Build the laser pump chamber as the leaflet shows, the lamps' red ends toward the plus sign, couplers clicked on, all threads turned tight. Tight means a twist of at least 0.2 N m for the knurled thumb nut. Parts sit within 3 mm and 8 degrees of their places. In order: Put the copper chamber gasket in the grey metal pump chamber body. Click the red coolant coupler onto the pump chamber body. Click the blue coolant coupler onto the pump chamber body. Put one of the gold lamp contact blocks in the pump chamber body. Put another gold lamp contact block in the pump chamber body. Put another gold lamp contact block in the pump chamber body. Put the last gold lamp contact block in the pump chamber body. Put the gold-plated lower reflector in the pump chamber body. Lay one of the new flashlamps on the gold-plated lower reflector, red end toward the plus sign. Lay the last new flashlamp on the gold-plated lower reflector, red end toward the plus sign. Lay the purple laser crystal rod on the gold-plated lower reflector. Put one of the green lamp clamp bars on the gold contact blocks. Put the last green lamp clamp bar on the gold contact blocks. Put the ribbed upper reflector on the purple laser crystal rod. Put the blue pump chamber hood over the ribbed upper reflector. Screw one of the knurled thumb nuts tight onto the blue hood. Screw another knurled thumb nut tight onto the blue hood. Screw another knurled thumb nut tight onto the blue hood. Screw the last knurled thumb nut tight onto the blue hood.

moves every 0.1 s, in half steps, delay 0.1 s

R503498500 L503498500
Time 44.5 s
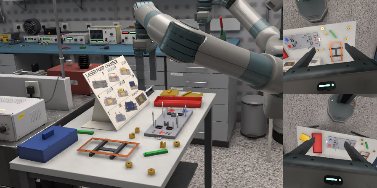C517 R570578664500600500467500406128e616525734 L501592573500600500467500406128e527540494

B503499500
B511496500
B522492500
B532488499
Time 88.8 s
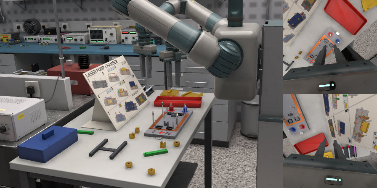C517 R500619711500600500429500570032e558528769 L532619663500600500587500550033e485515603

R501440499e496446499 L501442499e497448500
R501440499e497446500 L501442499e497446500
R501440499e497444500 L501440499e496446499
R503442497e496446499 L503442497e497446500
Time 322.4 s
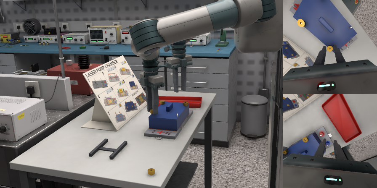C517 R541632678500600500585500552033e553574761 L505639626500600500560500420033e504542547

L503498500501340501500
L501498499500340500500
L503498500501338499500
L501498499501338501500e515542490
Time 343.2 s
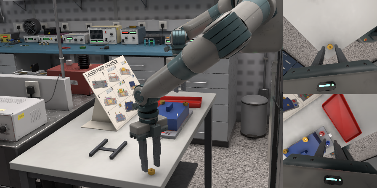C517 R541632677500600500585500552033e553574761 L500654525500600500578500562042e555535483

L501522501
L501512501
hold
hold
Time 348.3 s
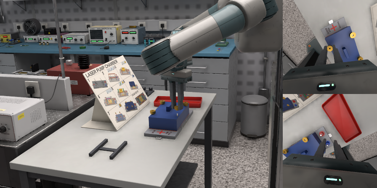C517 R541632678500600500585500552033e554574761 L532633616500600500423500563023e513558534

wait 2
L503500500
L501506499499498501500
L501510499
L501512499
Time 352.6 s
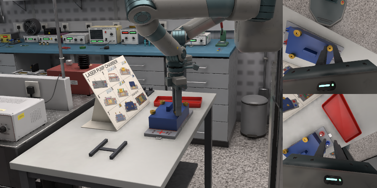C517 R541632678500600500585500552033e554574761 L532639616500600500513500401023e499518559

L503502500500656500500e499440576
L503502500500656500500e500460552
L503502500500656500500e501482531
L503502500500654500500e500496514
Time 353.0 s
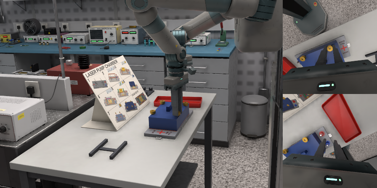C517 R541632678500600500585500552033e554573761 L532639616500600500433500425023e499508570

L503502500500648500500e499500504
L503502500500608500500
L503502500500562500500
hold
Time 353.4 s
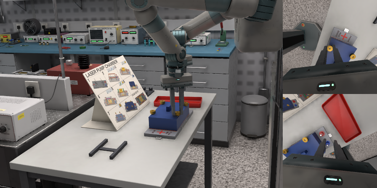C517 R541632678500600500585500552033e554573761 L532639616500600500401500489023e499507572

hold
hold
hold
L501498499
hold
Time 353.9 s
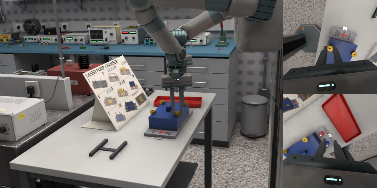C517 R541632678500600500585500552033e554573761 L532639616500600500400500496023e499507572

hold
hold
L501498499500500500500
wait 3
L501498499500492500510
L503500500501454501500e499536458
L503502503501410501500e503602390
L507504501501376501500e516664341
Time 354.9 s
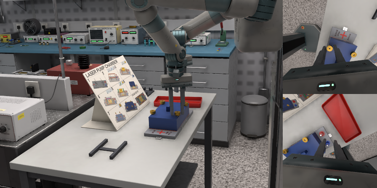C517 R541632678500600500585500552033e554573761 L531639616500600500401500490033e499508570

L503502494500358500500e527666347
L501500490500350500500
L500500494500346500500
L501500499500344500500
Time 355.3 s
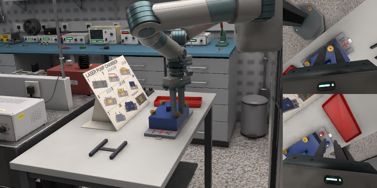C517 R540632677500600500585500552033e554573761 L532639616500600500432500427033e502531549

L501500501500344500500e523566458
L501498499500344500500
L501498499501344501500
L501498499501342501500
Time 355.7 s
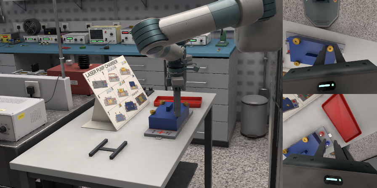C517 R541632678500600500585500552033e554573761 L532640616500600500511500401033e506543541

L503500500501342501500e526560472
L503500500501342501500
L501500501500344500500
L501500501500344500500e526554481
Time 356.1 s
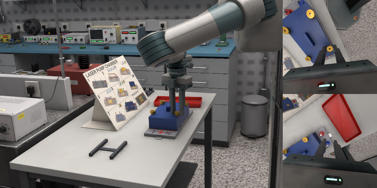C517 R541632678500600500585500552033e554573761 L532639616500600500583500444033e510553536

L501498499500342500500
L501498499501342501500
L503498500501344501500e529552487
L503500500501350501500e521538492
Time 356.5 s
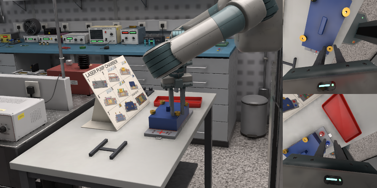C517 R541632678500600500585500552033e554573761 L532639616500600500596500527033e515562534

L503500500500358500500
L503500500500360500500e521536495
L500498500500356500500
L500498500500350500500
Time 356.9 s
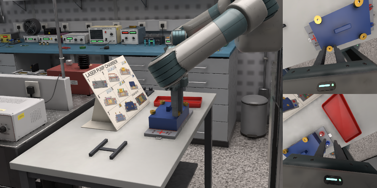C517 R541632678500600500585500552033e554573761 L532640616500600500547500588033e519569532

L501500499500346500500e534554496
L503500500500388500500
L503500500500478500500
L503498500500568500485
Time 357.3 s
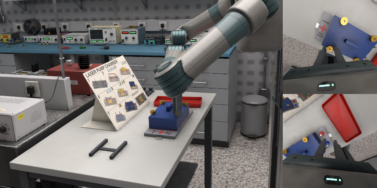C517 R541632678500600500585500552033e554573761 L532640616500600500470500595033e524576532

L501498501499626501500e466450504
L501498501500652503500
L501498501501660501500
L501498501500662500493e465440508
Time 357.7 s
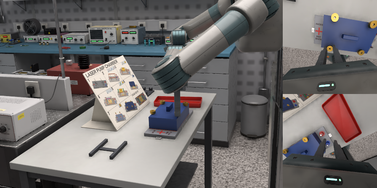C517 R541632678500600500585500552033e554573761 L532640616500600500518500598024e520571532

L501498501500662500504
L501498501500662500500e465438514
L501498501501662501500
L501498501501662501500
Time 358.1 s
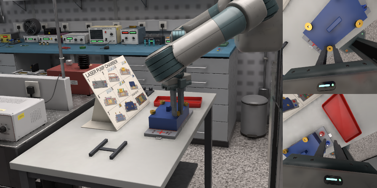C517 R541632677500600500585500552033e554573761 L532640616500600500588500548023e515562533

L503498503500662500500e469440521
L503498503499662501500
L503498503501662501500e471434528
L503498503501662501500
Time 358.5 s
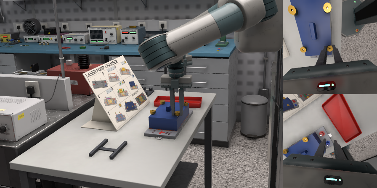C517 R541632677500600500585500552033e554574761 L531640616500600500593500462023e510553536

L504498501501664501500
L504498501500664500500e475438532
L504498501500662500500
L504498501500662500500e476430543
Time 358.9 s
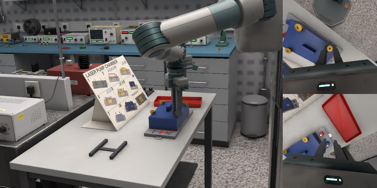C517 R541632678500600500585500552033e554574761 L531640616500600500528500404023e506543541

L504498501501662501500
L504498501501662501500
L504498501501662501500e482428554
L504498498500662500500
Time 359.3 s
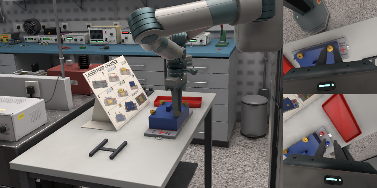C517 R541632678500600500585500552033e554573761 L531640616500600500443500418023e502532547

L504498498499662501500
L504498498499640501500
L504498498500594500500
hold
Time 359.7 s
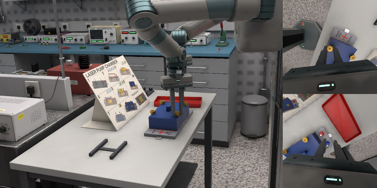C517 R541632678500600500585500552033e554574761 L532640616500600500400500491023e500521557

hold
hold
hold
hold
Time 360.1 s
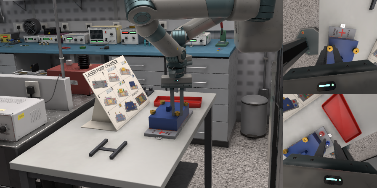C517 R541632678500600500585500552033e554574761 L532640616500600500401500512023e499519559

Re501500501 L503498500500450500510e510564443
L503496500499400501500e518596418
L501496496499360501500
L500498494500344503500
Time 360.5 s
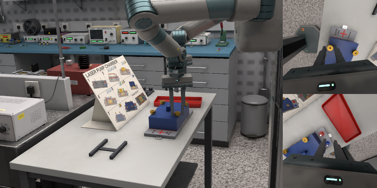C517 R541632678500600500585500552033e554574761 L532640617500600500400500492033e500525553

L500500497501340501500
L501500499501338501500e524570454
L500498500501338501500
L501498499501338501500
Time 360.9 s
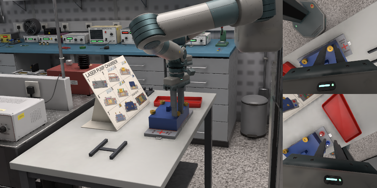C517 R541632678500600500585500552033e554574761 L532640616500600500442500419033e504539543

L501498499501338501500e526562467
L501500499501338501500
L500500500501338501500
L501500499500338500500e528560477
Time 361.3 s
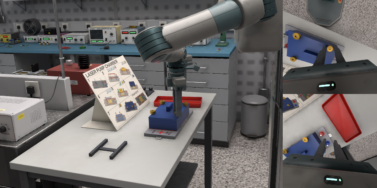C517 R541632678500600500585500552033e554574761 L532639616499600500527500404033e508549538

L503498500503338500500
L503498500501338501500e528554482
L503498500501338501500
L503500500500338500500
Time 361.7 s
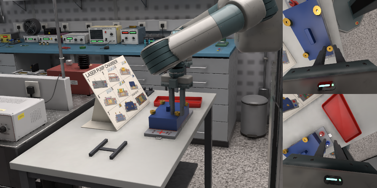C517 R541632678500600500585500552033e554574761 L532639616500600500592500460033e513559534

L503500500500346500500e522542488
L503500500501354501500
L500498500501356501500e520534494
L501498501501350501500
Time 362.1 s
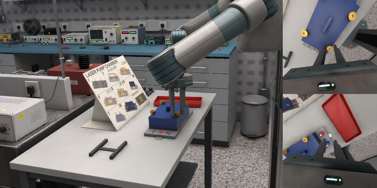C517 R541632678500600500585500552033e554574761 L532640616500600500590500544033e517567533

L501498499500344500500
L503500500500340500500e534554496
L501500499500338500500
L503500500501338501500
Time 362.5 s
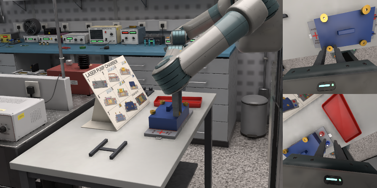C517 R541632678500600500585500552033e554574761 L532639616500600500528500596033e522574532

L503500500500400500500
L503498500499496501485
L501498499499584501500e473464502
L501498501499634501500
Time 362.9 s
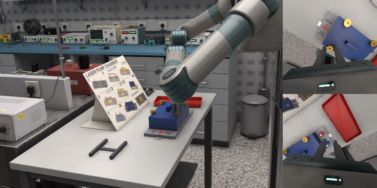C517 R541632678500600500585500552033e554574761 L532640616500600500468500595028e527581532

L500498500500654500500
L501498501500660500500
L501498501500662500492e463438507
L501498501499662501500
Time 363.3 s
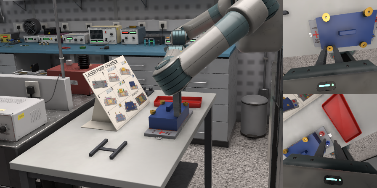C517 R541632677500600500585500552033e554574760 L532640616500600500543500590025e521573532

L501498501499662501500
L501498501499662501500e465438514
L501498501499662501500
L501498501499662501500
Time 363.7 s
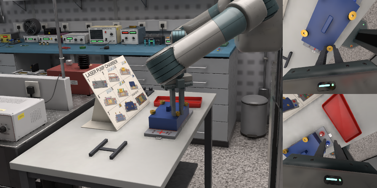C517 R541632677500600500585500552033e554574760 L532640616500600500597500523025e516564533

L503498503499662501500e467438521
L503498503499664501500
L504498501500664500500
L504498501500664500500e472436526
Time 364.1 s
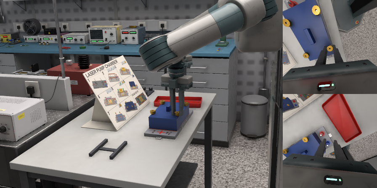C517 R541632677500600500585500552033e554574760 L531640616499600500579500439025e511554536

L504498501500662500500
L504498501497662500500
L504498501497662500500e473434540
L504498501499662501500
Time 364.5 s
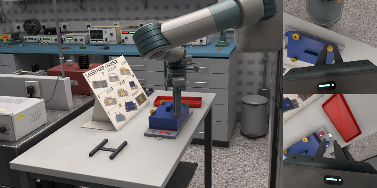C517 R541632678500600500585500552033e554574761 L531640616500600500502500400025e506544540

L504498501497662500500
L504498498497662500500e477430550
L504498498499662501500
L504498498499662501500e480422561
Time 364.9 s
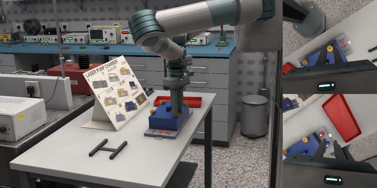C517 R541632678500600500585500552033e554574761 L531640616500600500423500436025e503534546

L504498498499632501500
L504498498499584501500
hold
hold
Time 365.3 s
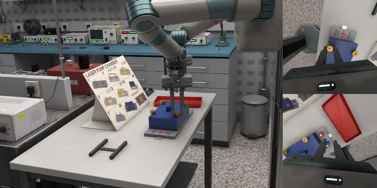C517 R541632678500600500585500552033e554574760 L532640616500600500400500505025e500524554

hold
hold
L501498499499492501510
L503498500499450501508e506538470
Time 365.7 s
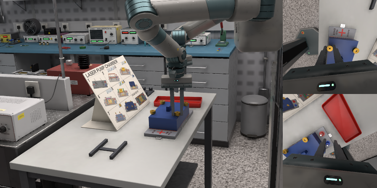C517 R541632678500600500585500552033e554574761 L532640616500600500401500512025e500523555

L503496500499402501500e516572446
L501496499500364500500
L500498497500346500500
L500498497500340500500
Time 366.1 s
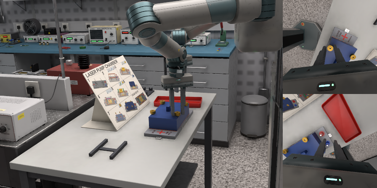C517 R541632678500600500585500552033e554574761 L532639616500600500404500472033e502531549

L501500499501338501500
L501500499501338501500e525564463
L503500500501338501500
L501498499500338500500
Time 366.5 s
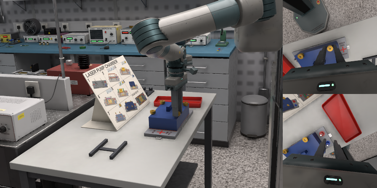C517 R541632678500600500585500552033e554574761 L532640616500600500461500408033e506543541

L503498500500338500500
L501500499500338500500e528558477
L503500500500338503500
L503500500500338503500
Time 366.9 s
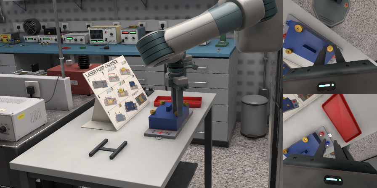C517 R541632678500600500585500552033e554574761 L532639616500600500547500412033e510553537

L503500500500338503500e528558485
L501498499501338501500
L501498499501338501500
L501498499501346501500e522538491
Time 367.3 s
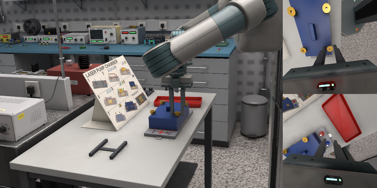C517 R541632678500600500585500552033e554574761 L532640616500600499598500482033e514562534

L503500500500354500500
L501500501500356500500
L501500501500350500500e527546495
L503498500500344503500
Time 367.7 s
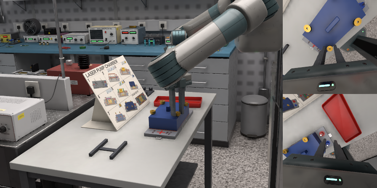C517 R541632678500600500585500552033e554574761 L532640616500600500580500560033e518569533

L501498499500340503500
L501498499500338503500
L501500499500338500500e538556500
L503500500500400500500
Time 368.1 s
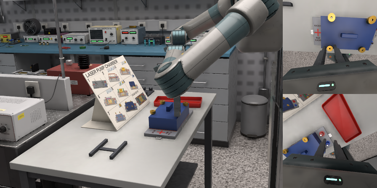C517 R541632678500600500585500552033e554574761 L532639616500600500506500600033e524578532

L503500500500496500485
L501498501499584501500
L501498501499634501500
L501498499500654500500e462440502
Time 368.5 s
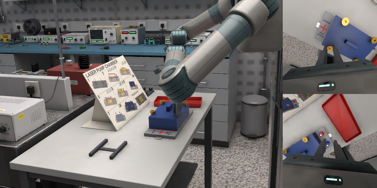C517 R541632678500600500585500552033e554574761 L532640616500600500481500598024e526580532

L501498501500660500500
L501498501500662500494
L501498501500662500500e463438507
L501498501500662500500
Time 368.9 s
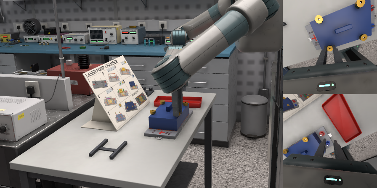C517 R541632677500600500585500552033e554574760 L532640616500600500562500579023e520571532

L501498501499662499500
L501498501499662499500e466440515
L501498501499662499500
L501498501500662500500e468436519
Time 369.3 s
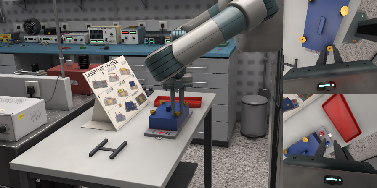C517 R541632677500600500585500552033e554574760 L532640616500600500600500501023e515562534

L503498500500664500500
L503498500500664500500
L504498501499662501500
L504498501499662501500e472440532
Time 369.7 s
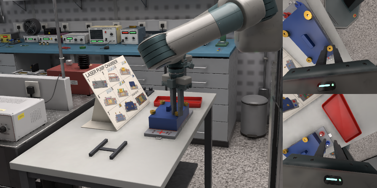C517 R541632678500600500585500552033e554574760 L531640616500600500563500423023e510552536

L504498501499662501500
L503498500499662499500
L503498500499662499500e474430539
L503498500497662500500
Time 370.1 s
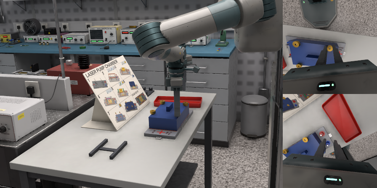C517 R541632678500600500585500552033e554574761 L531640616500600500480500402023e506543541

L503498500497662500500
L503498500497662500500e477428556
L503498500497662500500
L503498500499632501500
